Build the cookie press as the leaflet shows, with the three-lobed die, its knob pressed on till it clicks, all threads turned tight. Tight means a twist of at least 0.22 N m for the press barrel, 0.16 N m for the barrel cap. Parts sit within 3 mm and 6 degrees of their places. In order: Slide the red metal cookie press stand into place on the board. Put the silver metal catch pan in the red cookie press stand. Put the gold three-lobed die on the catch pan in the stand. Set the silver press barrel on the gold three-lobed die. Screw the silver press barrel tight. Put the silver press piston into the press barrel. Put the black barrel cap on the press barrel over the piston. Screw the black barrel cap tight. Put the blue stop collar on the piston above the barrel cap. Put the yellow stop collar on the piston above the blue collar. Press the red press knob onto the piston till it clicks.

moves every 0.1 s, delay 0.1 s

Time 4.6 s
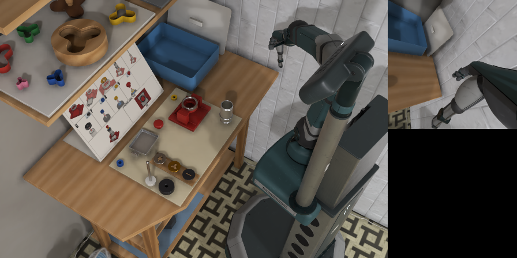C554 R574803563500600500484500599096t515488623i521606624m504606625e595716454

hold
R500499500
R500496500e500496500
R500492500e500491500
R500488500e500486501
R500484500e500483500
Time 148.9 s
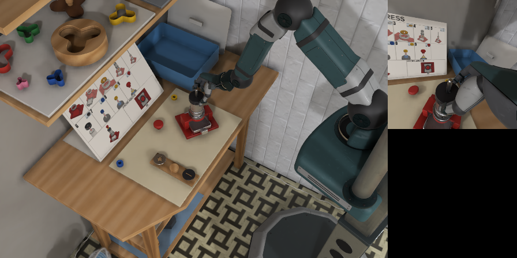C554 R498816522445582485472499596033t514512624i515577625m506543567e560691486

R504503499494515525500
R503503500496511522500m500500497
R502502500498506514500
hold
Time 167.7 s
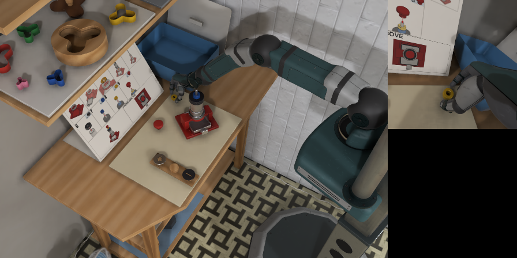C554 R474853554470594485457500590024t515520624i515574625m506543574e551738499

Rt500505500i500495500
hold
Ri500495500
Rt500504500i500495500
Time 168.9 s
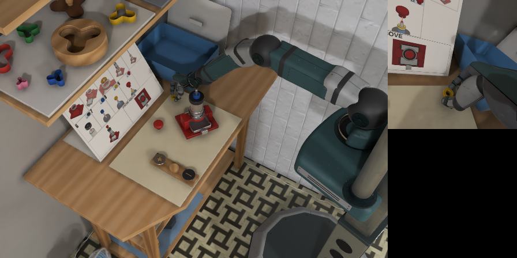C554 R474853554469594485457500590011t515527624i515564625m506544572e551738499

Ri501491498m500500497
Rm500500497
Rm500500497
R500497499
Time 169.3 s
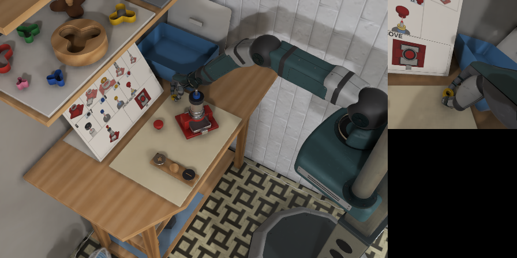C554 R475853554470594485457500590011t515528624i515564626m506544568e551738499

R503484497m500500497
R506469494
R512458488m500500497
R517453482500499500500
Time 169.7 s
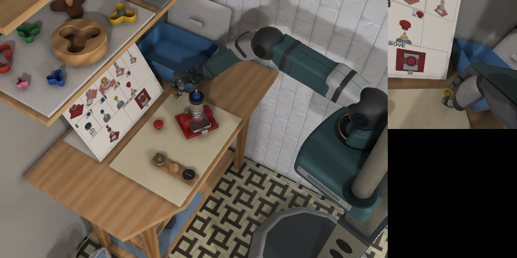C554 R477841551469594485457500590011t515528624i515564626m506544566e552724498

R519452480m500501497
R520452480
R520452479
R520452478
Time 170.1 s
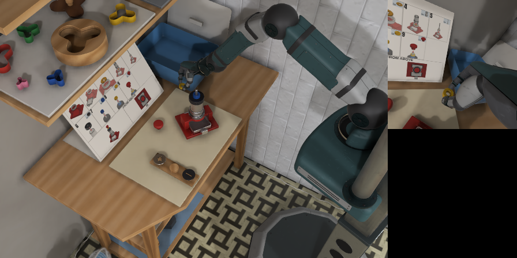C554 R486820543469594486457499590011t515528624i515564626m506545563e558700493

R519453476500499499500
R519457474500498499500
R517466470500497499500
R514476468499497499500
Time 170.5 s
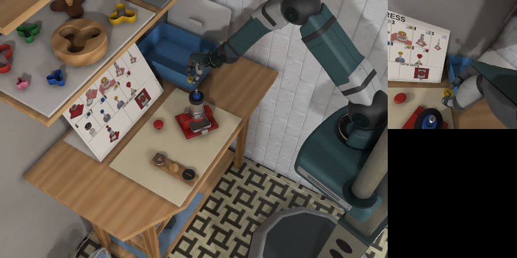C554 R495800530470594485454499589011t515528624i515564626m506545563e567682483

R510487470499497499500
R506495475499497500500
R502499486500498500500
R500500495
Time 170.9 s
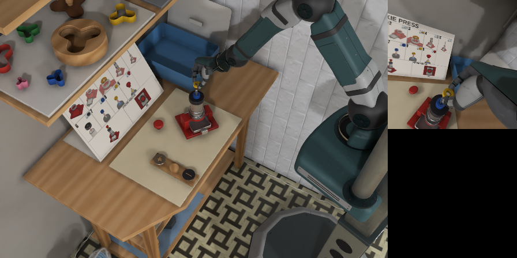C554 R498798522470594484451499587011t515528624i515564626m506545563e570677478

hold
hold
hold
hold
R499506500
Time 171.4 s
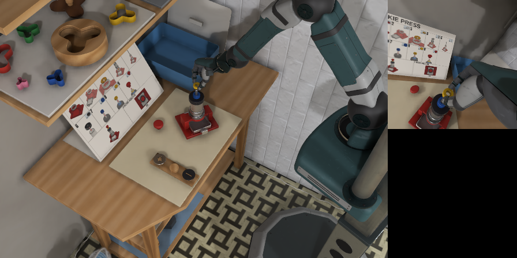C554 R498798521470594484451500587011t515528624i515564626m506545563e570677478

R498513499
R498516499
R499516500500500500500
R500514500
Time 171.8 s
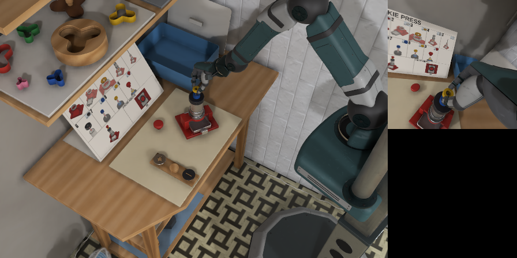C554 R497805521470594483451500587011t515528624i515564626m506545563e566680480

R501512500
R501507500
Rt501507498i501493498
R500500500t500502499i500498499
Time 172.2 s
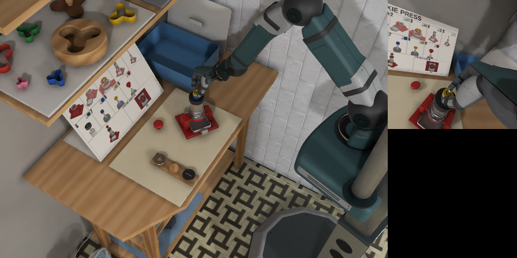C554 R497808521470594483451500587011t515528624i515564626m506545563e565683481

Rt500499500i500501500
Rt500497500i500503500
Rt500495500i500505500
Rt500489500i500512500m500499505
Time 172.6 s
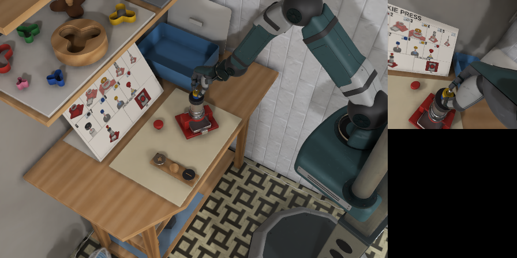C554 R497808521470594483451500587018t515524624i515568625m506545563e565683481

Rt500493500i500509500m500498507
Rm500499509
Ri500501500
Rm500501504
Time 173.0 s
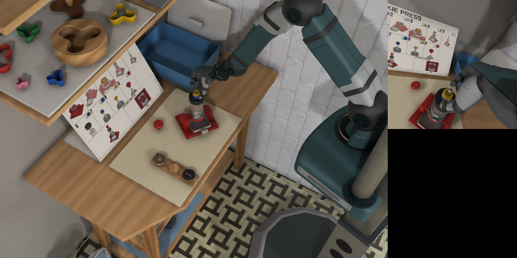C554 R497808521470594483451500587027t515518624i515576626m506543572e565683481

hold
Rm500500502
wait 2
R503482503
R501469504500500499500t500495500i500505500
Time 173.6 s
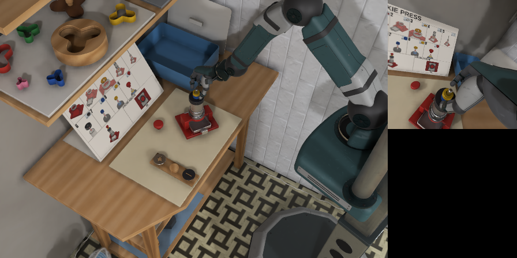C554 R498805522470594484451500587027t515518624i515576626m506543574e566681480

R481481500502494497500
R458505497504488495500
R449527495504486494500
R453538494504488495500
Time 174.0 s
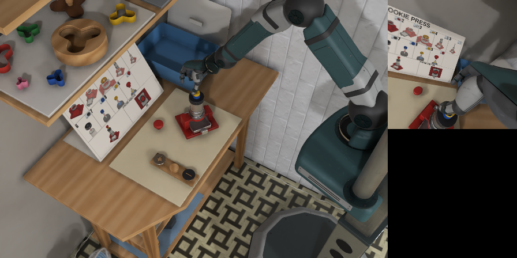C554 R484805521479596484439500579034t514513624i515581626m506543574e561685480

R461544494503490497500
R465548494503491498500
R468550495503492498500
R472547496503493498500
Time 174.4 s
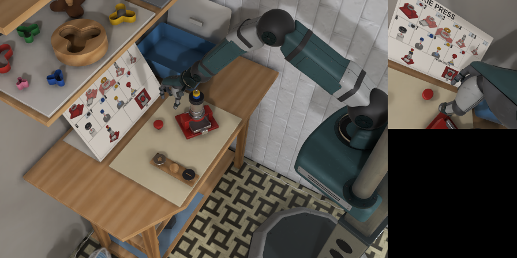C554 R468825519486598485428500569034t514513624i515581626m506543574e547706482

R478539496502494499500
R483530497502496499500
R491517499501498500500
hold
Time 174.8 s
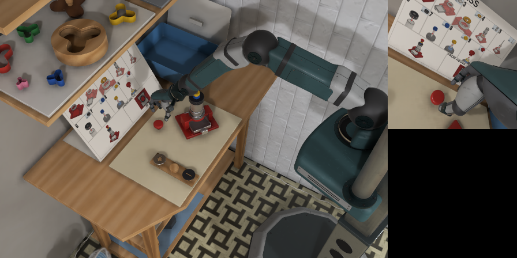C554 R461839518490599487424501565034t514513624i515581626m506543574e542720482

hold
hold
R498513498500499500500
R496526496
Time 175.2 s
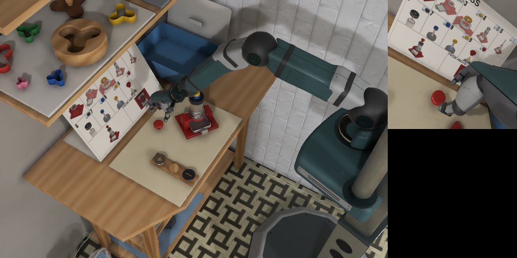C554 R460842517489599487423500564034t514513624i515581626m506543574e541722482

R497527495
R498520496
R499511498
hold
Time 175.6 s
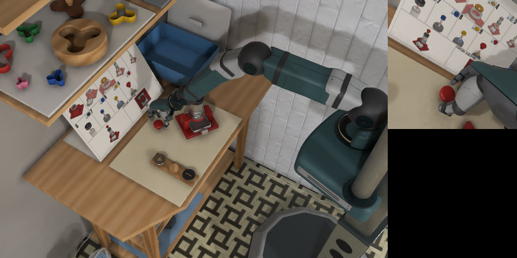C554 R460849516489599486423500564034t514513624i515581626m506543574e540730482

hold
Rt500506500i500495500
hold
Ri500495500
Rt500504500i500494500
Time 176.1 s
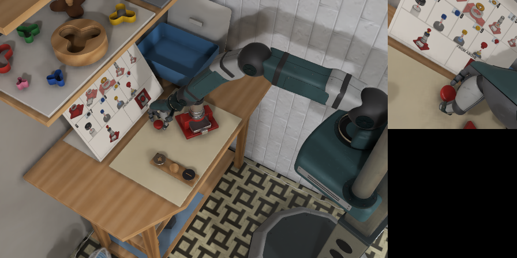C554 R459849516489598487423500564028t515518624i515577626m506543574e540730482

Rt500504500i500494500
Ri500494500
Rt500504500i500494500
Rt500502500i500496499
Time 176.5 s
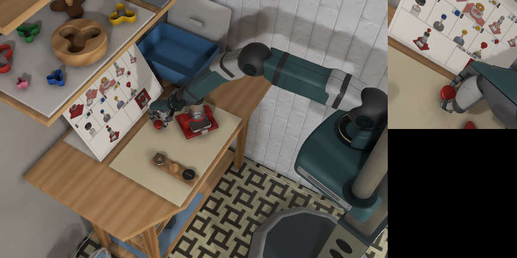C554 R459849516489598487423500564022t515520624i515571626m506543574e540730482

Rt501506499i501493498m500500498
Rt501511498i501489497m500500497
Rt501512497m500500497
Rt501513497i502488497m500500497
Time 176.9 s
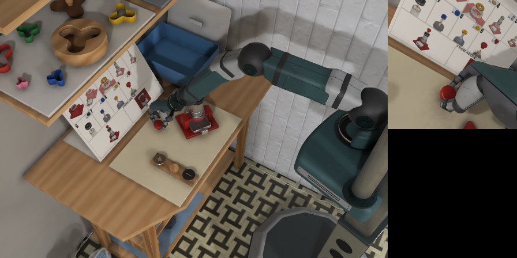C554 R459849516489598487423500564020t515521624i515569625m506543572e540730482

Rm500500497
Rm500500497
Rm500500497
R501497500
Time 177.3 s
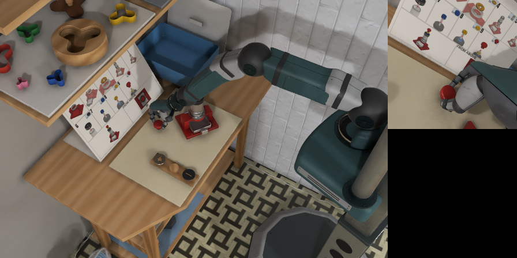C554 R459849516489598487423500564020t515522624i516569625m507543569e540730482

R503484501m500500497
R507469501
R516459502500501500500m500500497
R523454503500502500500
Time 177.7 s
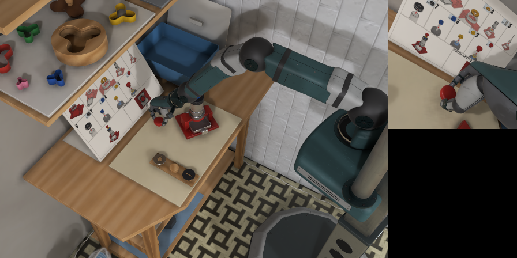C554 R462840516489599487423500564020t515522624i516569625m507544565e542718482

R526452504500503500500
R526452504500503499500t501512498m500501499
R526452504499503499500
R527452504500503499500
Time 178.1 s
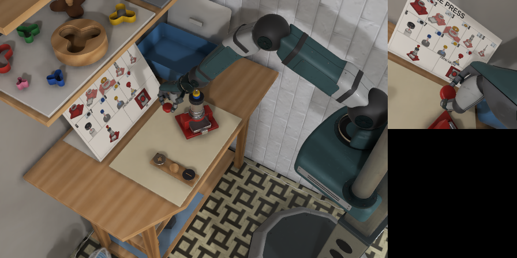C554 R474817518488598488426499568020t515521624i516569625m507544563e552697481

R529454505500503499500
R530457505500504499500
R531465505499504499500
R532474505500504499500
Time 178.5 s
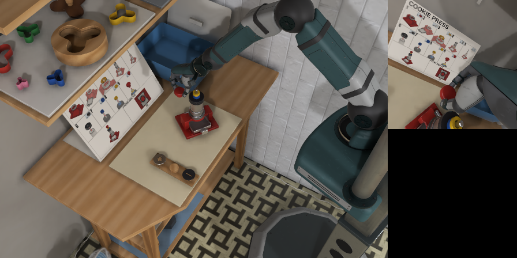C554 R487799520487598488430500571021t515521624i516569625m507544563e564680477

R529486504500504499500
R524494504500503500500
R513498503500502500500
R505500502
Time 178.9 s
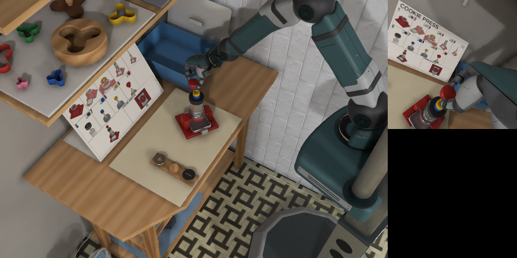C554 R496795521487598489433499574021t515521624i516569625m507544563e571675476

hold
hold
R500500500
R500502500
R500505499
